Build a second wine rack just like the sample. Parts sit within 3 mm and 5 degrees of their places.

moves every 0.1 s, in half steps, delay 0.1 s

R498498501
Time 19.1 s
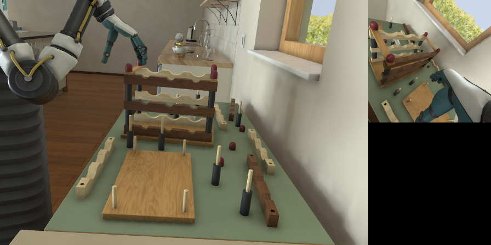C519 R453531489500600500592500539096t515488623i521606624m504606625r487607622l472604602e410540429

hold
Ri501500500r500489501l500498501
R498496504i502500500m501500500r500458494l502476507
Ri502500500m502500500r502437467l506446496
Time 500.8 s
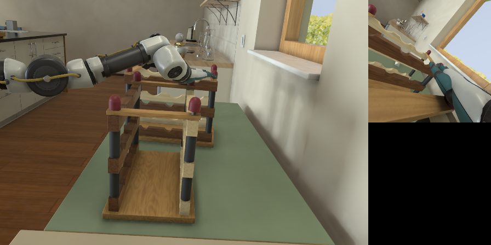C519 R510558498524589539544454577030t556603575i527644597m504653602r482645598l460622585e415536438

R502532503504498502500
R504506502503498501500
R504482502504498500500
R502460496
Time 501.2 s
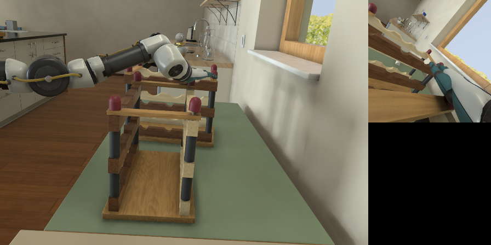C519 R511557497523590538544456578030t556603575i527644597m504653602r482645598l460622585e415536438

R502440464
R503432426504498500500
R504444397
R506460389501496502500
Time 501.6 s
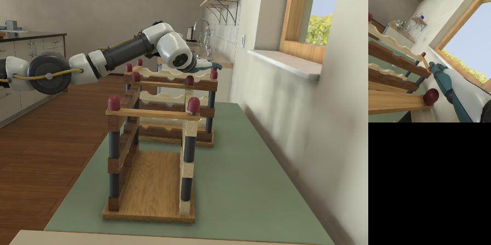C519 R513547489523589540543454578030t556603575i527644597m504653602r482645598l460622585e417533435

R505474388
R504480386499498503500
R501490383499498503500
R498492383
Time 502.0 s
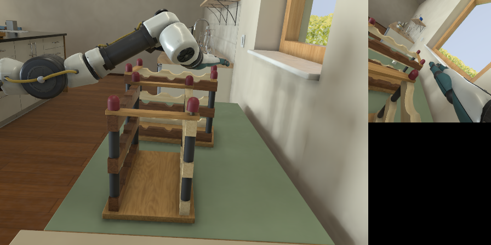C519 R515542467521589540542454578030t556603575i527644597m504653602r482645598l460622585e420533423

R494498380
R491502380
R488510382501500502500
R484514386
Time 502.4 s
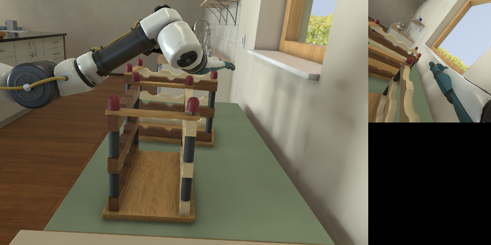C519 R515542443521589541542454578030t556603575i527644597m504653602r482645598l460622585e422535409

R478522397500502500500
R474526406501502497500
R472528426501502497500
R476524444
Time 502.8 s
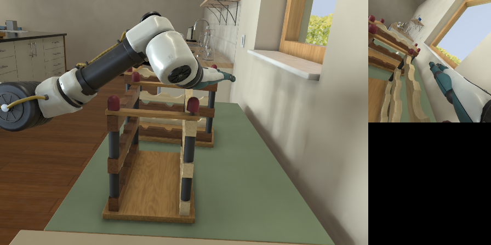C519 R512547423522589541543454578030t556603575i527644597m504653602r482645598l460622585e420543395

R481516467500502500500
R485508483500502500500
R490502494
hold
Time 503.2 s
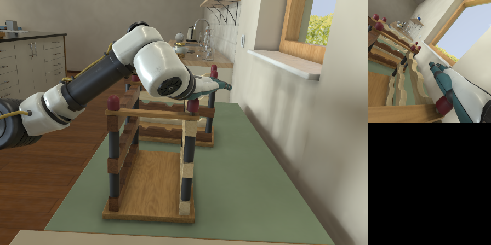C519 R509550417523588541543453577030t556603575i527644597m504653602r482645598l460622585e417550386

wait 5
R497496502
R497494502
hold
hold
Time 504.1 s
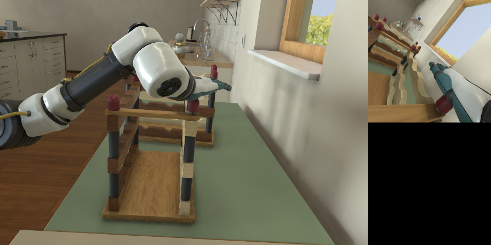C519 R509550417523588541543453577030t556603575i527644597m504653602r482645598l460622585e417550386

hold
R496498500
R492508502503500501500
R489516502
R489522502503502501500
